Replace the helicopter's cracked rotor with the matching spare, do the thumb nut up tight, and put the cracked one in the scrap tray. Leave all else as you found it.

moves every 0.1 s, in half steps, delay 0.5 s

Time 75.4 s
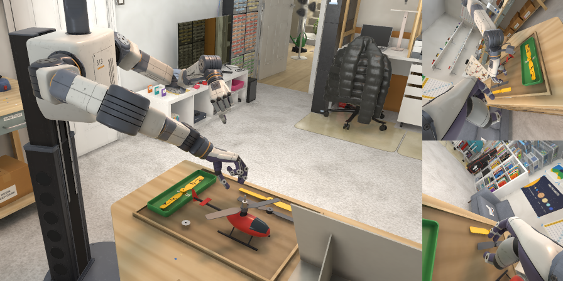C525 R531655509529593477588484544031t515524625i524570625m506570626r490541566l479539560e456569451 L517623566538591481505519598016t515475624i515431625m507457573r490459565l479461559e467617663

R522498495504490507500e527454561
R522492495501496502500e515476537
R513496497501498502500e504498509
hold
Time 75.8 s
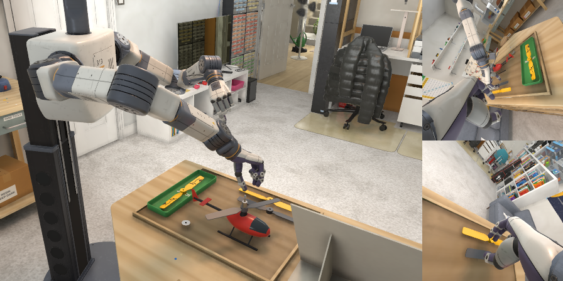C525 R540655508517597484580495560031t515524625i524570625m506570626r490541566l479539560e462559459 L517623566537591481505519598016t515475624i515431625m507457573r490459565l479461559e468618663

hold
hold
hold
hold
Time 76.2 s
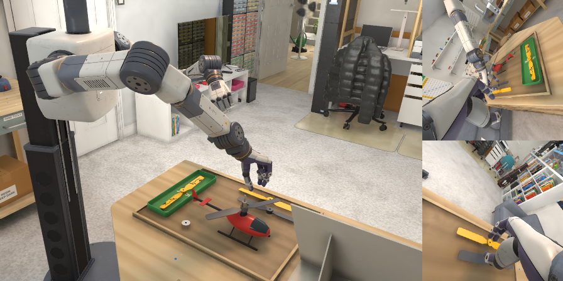C525 R543655508514598487577497563031t515524625i524570625m506570626r490541566l479539560e465553467 L517623566537591481505519598016t515475624i515431625m507457573r490459565l479461559e468618663

R503500503498498499500
R513500507
R524498512496496499500
R534496513494494498500
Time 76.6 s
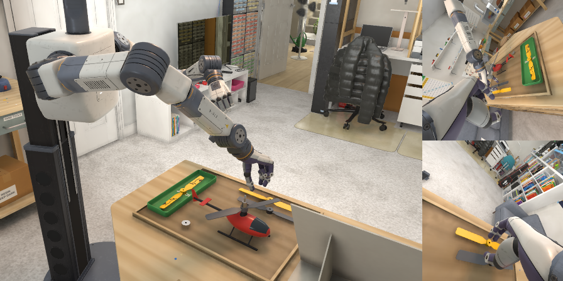C525 R543655507514598487577497564031t515524625i524570625m506570626r490541566l479539560e465554467 L517623566538591481505519598016t515475624i515431625m507457573r490459565l479461559e468618663

R540496514494494500500
R540498513493494502500
R537500510497492505500e507558504
R530502504500490508500e503568497
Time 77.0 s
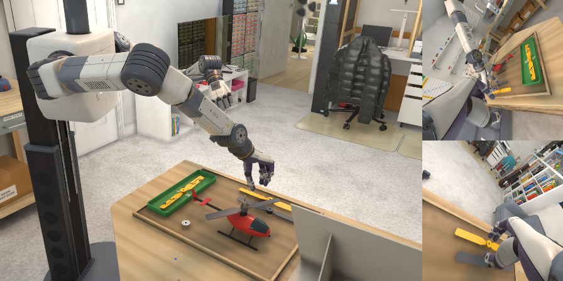C525 R546654509515598486576498565031t515524625i524570625m506570626r490541566l479539560e466557467 L517623566538591481505519598016t515475624i515431625m507457573r490459565l479461559e468618663

R520506493503490511500e502566501
R512510487507488512500e499562502
R504514485512486511500e498558501
R497516481515486512500e492556500
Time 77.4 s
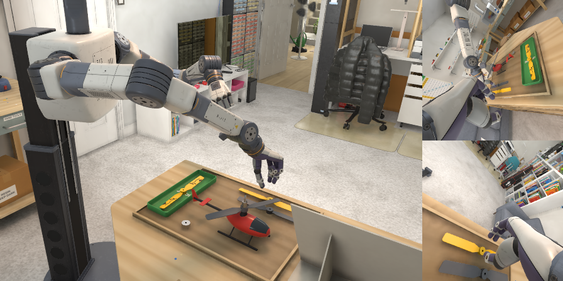C525 R554654512514598482572502569031t515524625i524570625m506570626r490541566l479539560e468567468 L517623566538591481505519598016t515475624i515431625m507457573r490459565l479461559e468618663

R492516481516488510500e490548499
R490516483513490507500e492538500
R491512487509492504500
R496508493506496502500
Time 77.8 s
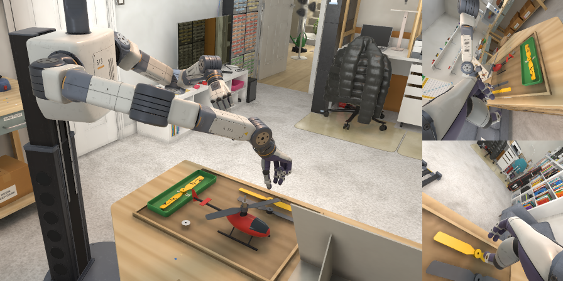C525 R557656509506599488565505575031t515524625i524570625m506570626r490541566l479539560e468581468 L517623566538591481505519598016t515475624i515431625m507457573r490459565l479461559e468618663

hold
hold
hold
R498512499500504500500t500501500i500499500m500499500
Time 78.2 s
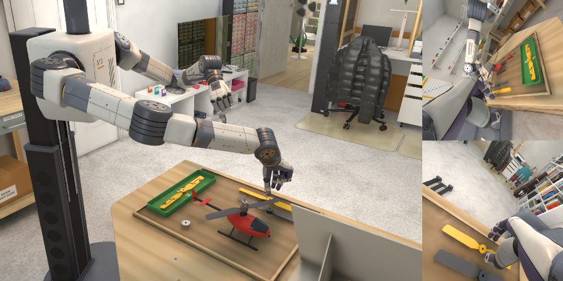C525 R555659506501600498560501580031t515524625i524570625m506570626r490541566l479539560e466589468 L517623566538591481505519598016t515475624i515431625m507457573r490459565l479461559e468618663

R498524499502506501500
R498528499501506502500
R499524502500504500500
R499520502
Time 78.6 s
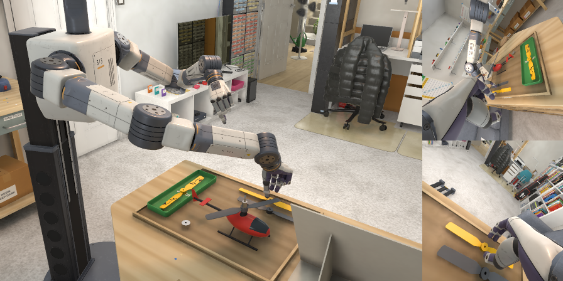C525 R555660506500600500559500581031t515524625i524570625m506570626r490541566l479539560e466590469 L517623566537591481505519598016t515475624i515431625m507457573r490459565l479461559e468618663

R500516500
R500508500
hold
hold
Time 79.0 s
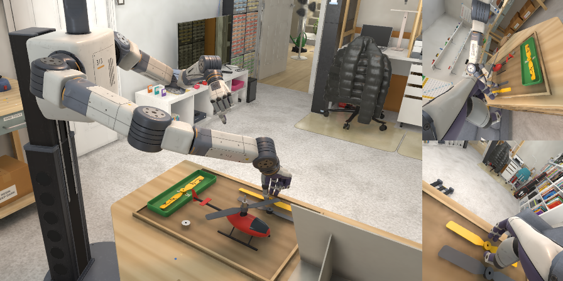C525 R554665506500600500562500579030t515525625i524569625m506569625r490541566l479539560e466593469 L517623566537591481505519598016t515475624i515431625m507457573r490459565l479461559e468618663

hold
R500500500500498500500t500505500i500495500m500495500
hold
R500500500500498500500t500505500i500495500m500495500
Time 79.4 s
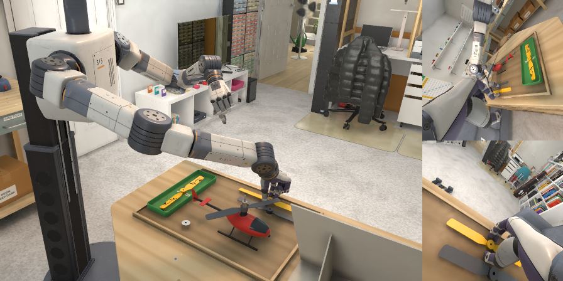C525 R554667506500600500562500578030t515525625i524569625m506569625r490541566l479539560e466594470 L517623566537591481505519598016t515475624i515431625m507457573r490459565l479461559e468618663

R500500500500496500500t500505500i500495500m500495500
R500500500500496500500t500504500i500495500m500495500
R500500500500496500500t500505500i500495500m500494500
Rt500503499i500499499m500498499
R500500500500498500500t500509497i499497499m500497498r500500498l500501499
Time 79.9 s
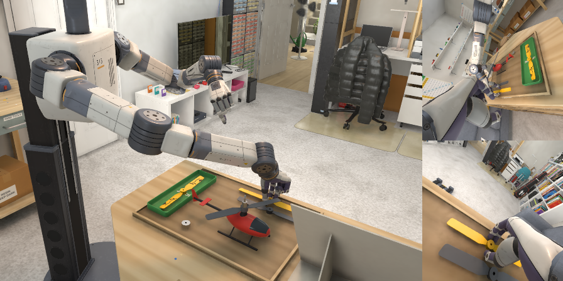C525 R554667506500600500561500579020t515529625i524564625m506565626r490541566l479539560e466595470 L517623566537591481505519598016t515475624i515431625m507457573r490459565l479461559e468618663

Rt501514495i499496498m500495497r500500497l500500497
Rt501514495i499494498m500494497
Rt501513496i499493498m500493497r500500497l501500497
Rr500500497l501501497
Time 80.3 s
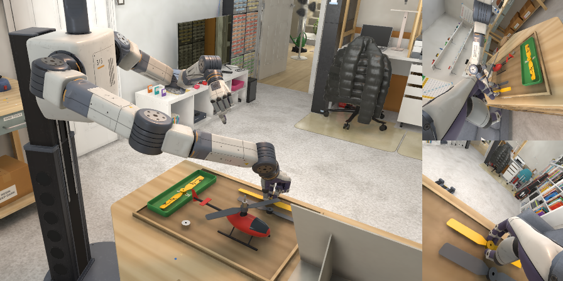C525 R554667506500600500559500581016t515530625i524561626m506561626r490541566l479539560e466595471 L517623566538591481505519598016t515475624i515431625m507457573r490459565l479461559e468618663

R500498500
R500484500r500500497l500500498
R499462496500502500500t501510497i499495498l500500498
R495438488500510500500t501508498i499496499m500494498r500500497l500500498
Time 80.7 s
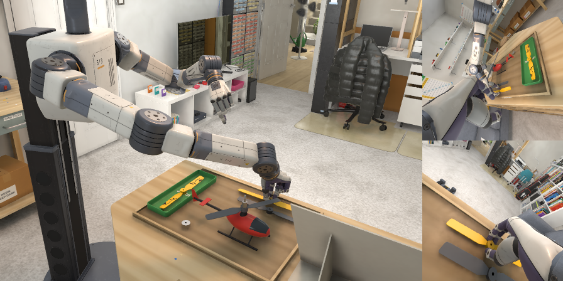C525 R554667506500600500558500581014t515533624i524561625m506562625r490541563l479539557e466595471 L517623566537591481505519598016t515475624i515431625m507457573r490459565l479461559e468618663

R487422478499516502500l500501498e480440443
R475416460499518502500r500501498e470432432
R464416447500520500500t501511497i499495498l500501499e454436422
R458424433502522501500t501512496m499494497r499501498l500501499e444444421
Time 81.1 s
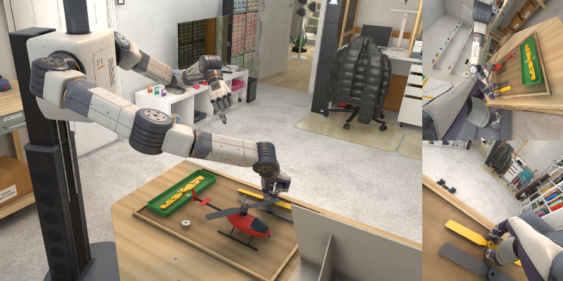C525 R554663506500600500559500581014t515532624i524561625m506562625r490541560l479540554e466593469 L517623566537591481505519598016t515475624i515431625m507457573r490459565l479461559e468618663

R453432426502522501500t501513496i499494498m499493497r499501499e437446426
R450440421500522500500l500501499 L500500500
R448450420499522502500r500502499
R452462423499520502500
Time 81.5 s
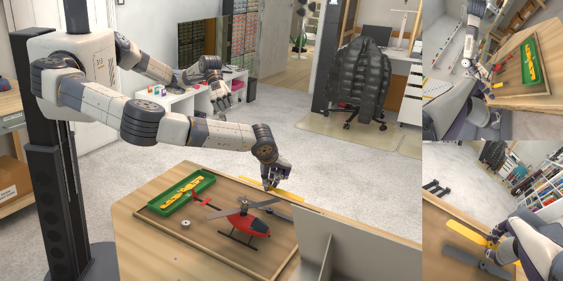C525 R551648500500600500568500574015t516532624i524561625m507561626r490541558l479540552e459579454 L517623566537591481505519598016t515475624i515431625m507457573r490459565l479461559e468618663

R455470426499518502500
R460484438500514500500t500511498i499495499m500494498
R469496451500512500500t500509498i500496499m500495498e460490477
R483508471
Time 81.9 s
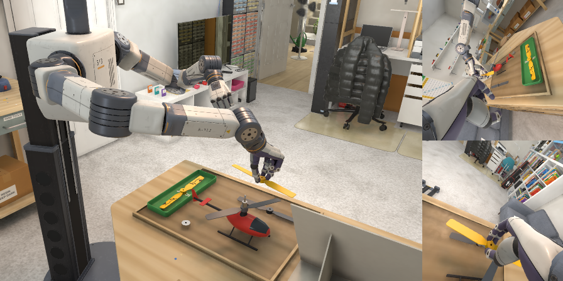C525 R539632481500600500580500559014t516532624i524561625m506561625r490542556l478542551e444570440 L517623566537591481505519598016t515475624i515431625m507457573r490459565l479461559e467618663

R493512488499504502500
R499510498
R501504498500500500500
hold
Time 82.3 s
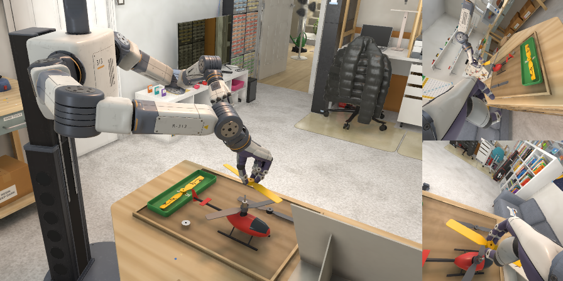C525 R530628468500600500587500550014t515532625i524561625m506562625r490543556l478542551e432567432 L517623566537591481505519598016t515475624i515431625m507457573r490459565l479461559e468618663

hold
hold
hold
R499510502
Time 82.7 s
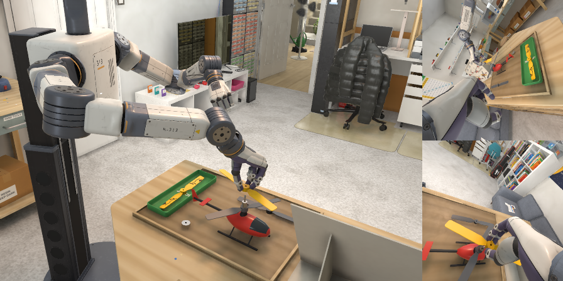C525 R529630466499600500588501548014t515532625i524560625m506562625r490543556l478542551e431567431 L517623566537591481505519598016t515475624i515431625m507457573r490459565l479461559e468618663

R499518502
R499518502
R502514501
R502512501
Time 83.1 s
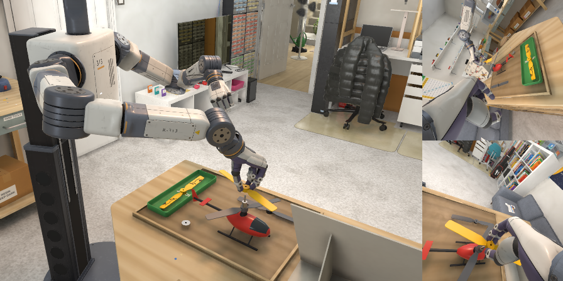C525 R529630466500600500588500548014t515532625i524560625m506562625r490543556l478542551e431567431 L517623566538591481505519598016t515475624i515431625m507457573r490459565l479461559e468618663

R500508500
hold
R500502500
hold
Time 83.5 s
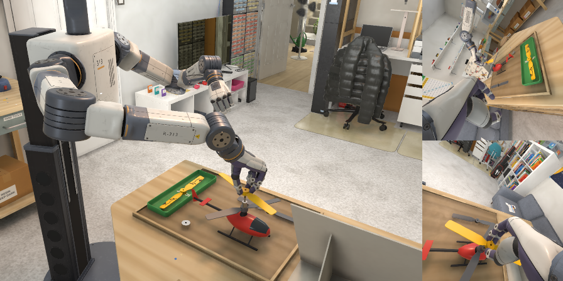C525 R529634466500600500588500548014t515532625i524560625m506562625r490543556l478542551e432569432 L517623566537591481505519598016t515475624i515431625m507457573r490459565l479461559e468618663

R500500500
hold
hold
R500506500
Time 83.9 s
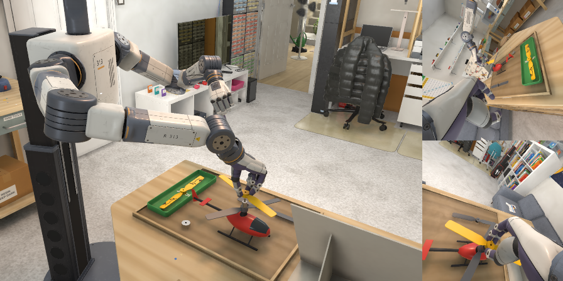C525 R529635466500600500588500548014t515532625i524560625m506562625r490543556l478542551e432569432 L517623566537591481505519598016t515475624i515431625m507457573r490459565l479461559e468618663

R500512500
R500516500t502510497i499496499
R500514500
R500512500
R500512500
hold
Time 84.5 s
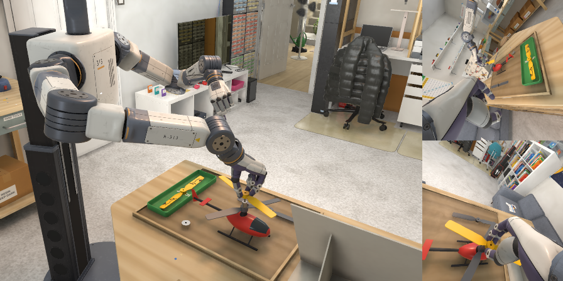C525 R529636466500600500588500548014t515532625i524560625m506562625r490543556l478542551e432570432 L517623566538591481505519598016t515475624i515431625m507457573r490459565l479461559e468618663

hold
hold
Rt500505499i499498499m500498499
R500500500500498500500t500501500i500500501m500499500
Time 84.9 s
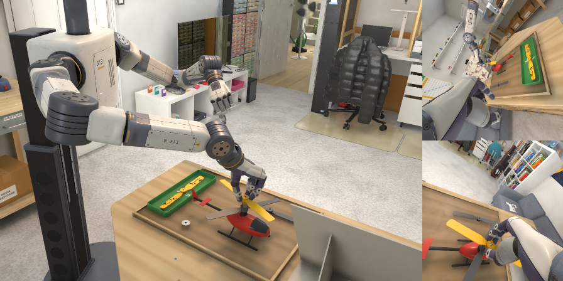C525 R529639466500600500588500548014t516532624i524561626m506562625r490543556l478542551e432571432 L517623566538591481505519598016t515475624i515431625m507457573r490459565l479461559e468618663

R500500500500496500500t500498500i500502500m500502500
R500500500500496500500t500496500i500504500m500504500
Rt500491499i500510499m500509499r500499502l500499501
Rt500493500i500508500m500508500r500498506l501498505
Rt499496500i500505500m500505500r500499504l500499504
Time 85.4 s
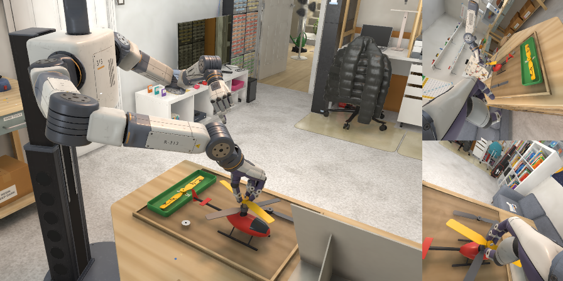C525 R529639466500600500587500549016t516531625i524562626m506562626r490543556l478542551e432571432 L517623566538591481505519598016t515475624i515431625m507457573r490459565l479461559e468618663

Rm500501500r500498506l501498504
R500498500t499499500i500501500m500501500r500499505l500499504
R500482500l501499504
R496466501497496497500l500500503
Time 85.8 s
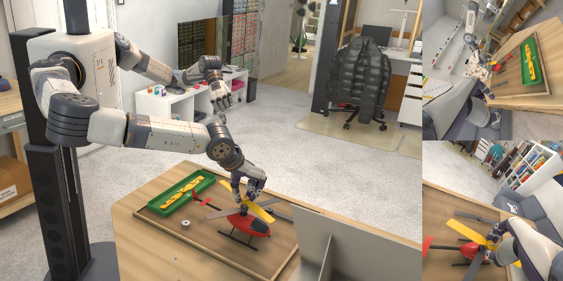C525 R529639466500600500586500550031t516524624i524570625m506570625r490542558l478541552e432572432 L517623566537591481505519598016t515475624i515431625m507457573r490459565l479461559e468618663

R478464507486486490500t500499500r500500501
R458472510475476483500l500500501e459478481
R441488511466472479500e450478479
R432506515464468480500
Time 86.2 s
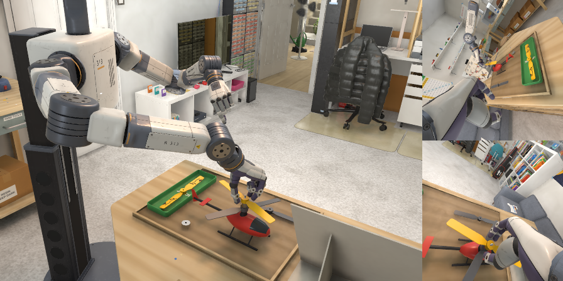C525 R529638466500600500586500550034t515523624i524571626m506571625r490541565l478539558e432571432 L517623566537591481505519598016t515475624i515431625m507457573r490459565l479461559e468618663

R423520519465464485500
R419530516467462491500
R416542513480460505500
R416552513493458519500
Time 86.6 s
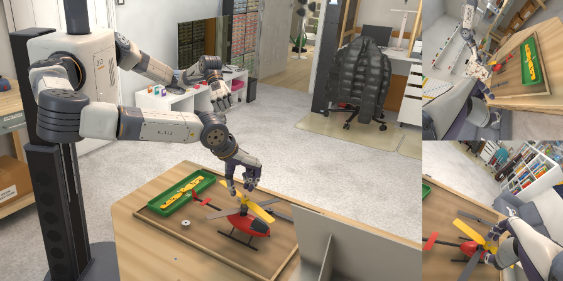C525 R523632467509599487580500561035t515522624i524571626m506572625r490541566l478539559e424567428 L517623566537591481505519598016t515475624i515431625m507457573r490459565l479461559e467618663

R430554508509460529500
R447552505522464533500
R465548501527470530500
R475548500526474527500e528514505
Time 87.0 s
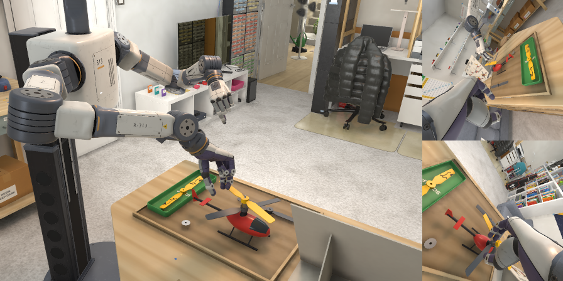C525 R507637470525591468561511579035t515522624i524571626m506572625r490541566l478539559e413569424 L517623566537591481505519598016t515475624i515431625m507457573r490459565l479461559e467618663

R485542500524478521500
R494536500519482515500
R496530501512488509500
R498524499
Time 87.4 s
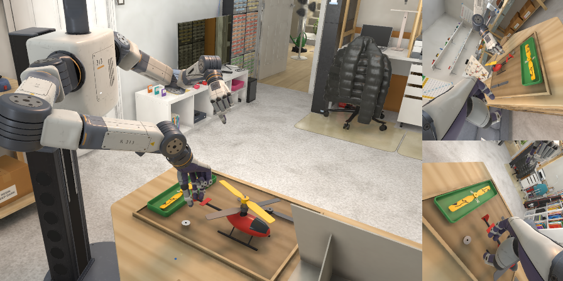C525 R492648472513597482533513594035t515522624i524571626m506572625r490541566l478539559e412572424 L517623566538591481505519598016t515475624i515431625m507457573r490459565l479461559e467618663

hold
R500504500500500500500
hold
hold
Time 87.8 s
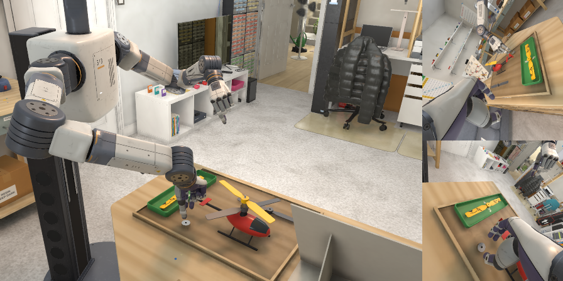C525 R489657473501600499517501599035t515522624i524571626m506572625r490541566l478539559e418576426 L517623566538591481505519598016t515475624i515431625m507457573r490459565l479461559e467618663

hold
R501512498500504500500t500504500i500498500m500498500
R501522496500506500500t501508499i499495499m500496499r500500499l501500499
R501526498500506500500t500503500i500498500m500498500r500499500l501500500
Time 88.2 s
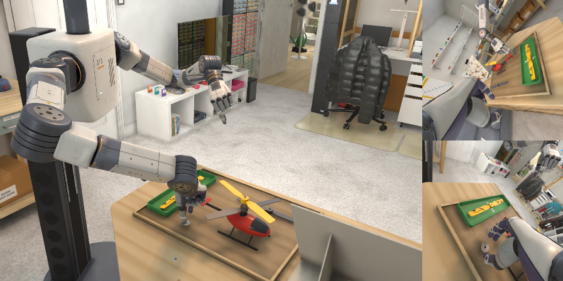C525 R488660473500600500516500599035t515522624i524571626m506572625r490541566l478539559e418577426 L517623566538591481505519598016t515475624i515431625m507457573r490459565l479461559e467618663

R500526500t500499500r500500501
R500522500r500500501l500500501
R500514500
R500506500
R500502500
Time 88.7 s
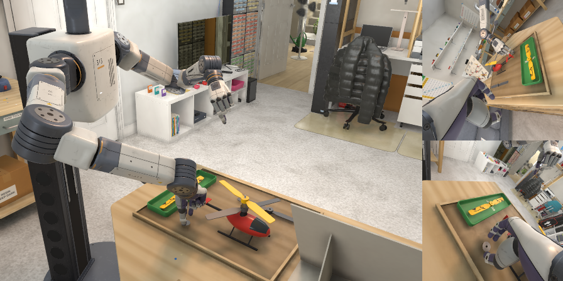C525 R489663473500600500519500598027t515527624i524568625m506569625r490541565l479539559e419578426 L517623566537591481505519598016t515475624i515431625m507457573r490459565l479461559e467618663

hold
hold
Rt500505500i500494500m500495500
R500500500500498500500
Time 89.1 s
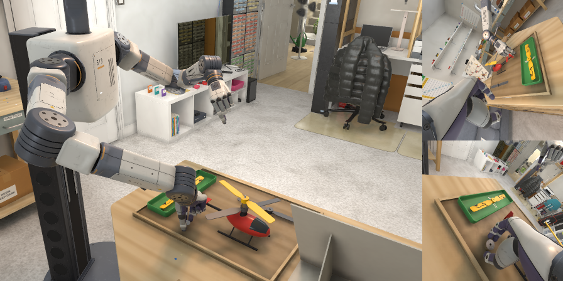C525 R488667473500600500520500598030t515524624i524569626m506569625r490540566l479539560e419580427 L517623566537591481505519598016t515475624i515431625m507457573r490459565l479461559e467618663

R500500500500496500500t500505500i500494500m500495500
R500500500500496500500t500504500i500494500m500495500
R500500500500496500500t500499500i500496500m500495500
Rt500501500i499498500m500499500
R500500500500498500500t501507499i499497499m500499499r500500499l500500499
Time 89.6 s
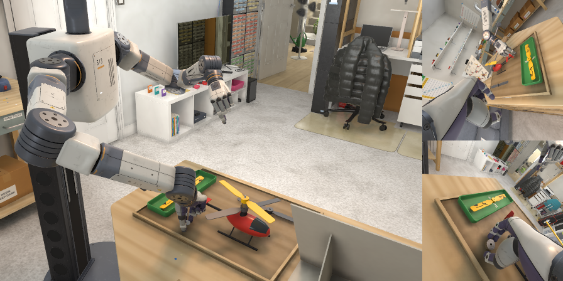C525 R488667473500600500519500598022t515528624i524564626m506565625r490540566l479539560e420580427 L517623566538591481505519598016t515475624i515431625m507457573r490459565l479461559e467618663

R500500500500496500500t501513497i499496498m500498498r500500497l500500497
Rt502515496i499494498m500495498l501500497
Ri499493498m500494498r500500497
Rt502513496i499491497m500493497r500500497l501501497
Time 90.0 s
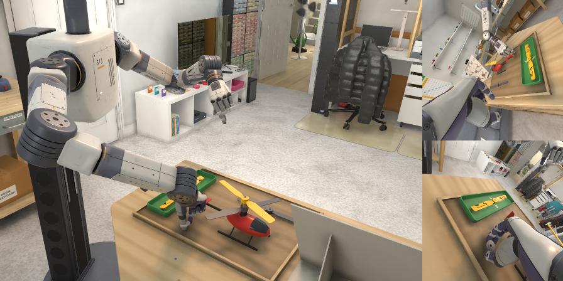C525 R488667473500600500516500599020t515527625i524561626m506562626r490540566l479539560e420580427 L517623566538591481505519598016t515475624i515431625m507457573r490459565l479461559e467618663

hold
R500498500r500500497 L499500498
R500484500i498492498m499494498r500500497l500500498 L492502483501504498500
R502466499 L484506465501508498500
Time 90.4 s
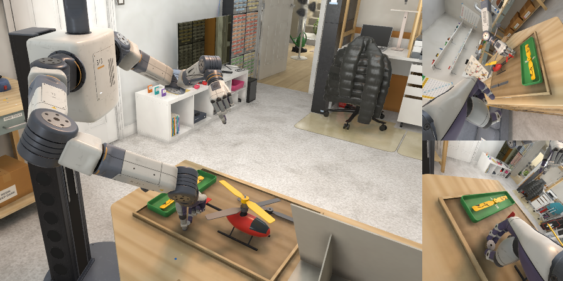C525 R488667473500600500515500599017t515530624i524562626m507563625r490540563l479539557e420580427 L517623566537591481505519598016t515475624i515431625m507457573r490459565l479461559e467618663

R513446497500496500500t502514496r500501497l500500498e501474498 L473510443501514496500
R526434496499492502500 L464514424501518496500
R545426493499488502500 L459518411502522494500
R559424489500488500500r499501499l500501499 L457520404502524494500
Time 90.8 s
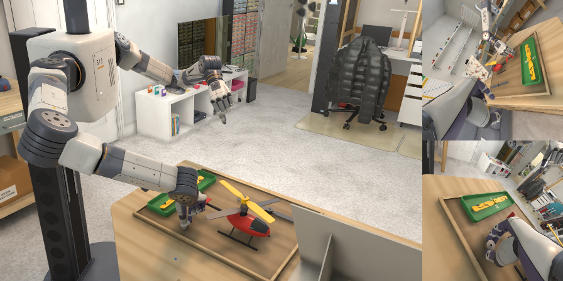C525 R488666473500600500515500599017t515530624i525561625m507562625r490540560l479540554e420580427 L517623564538591480507519598016t515475624i515431625m507457573r490459565l479461559e468618662

R570428487500488500500 L455522402502524494500
R576434487500488500500e566480532 L456520400502524494500
R582438488500488500500r500501499l500501499e574482540 L456520400502526494500
R582446488500488500500e574484548 L457524402502526494500
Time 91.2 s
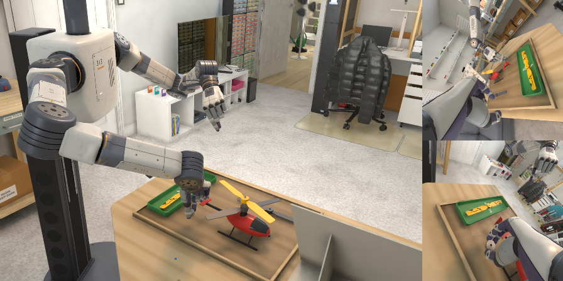C525 R494652472500600500509500600017t515530624i524561626m506562625r490541557l479540552e423575427 L509626549538589476520517597016t515475624i515431625m507457573r490459565l479461559e472622651

R578456487500488500500 L457526402500524494500
R571464488498490499500 L459524403500524494500
R558478490498494499500 L466526410502522494500
R546490491500496500500 L471530420501520496500
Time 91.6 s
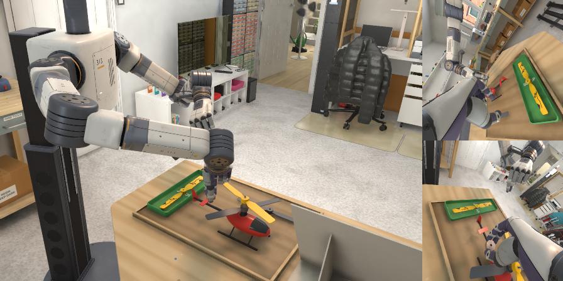C525 R512635468500600500499500600017t515530624i524561626m506562625r490542556l478541551e436571434 L498632524536588470541514590016t515475624i515431625m507457573r490459565l479461559e477624634

R528502495500496500500 L487534441499514498500
R513512497 L502538461499508498500
R504510499 L509534482
L506522491
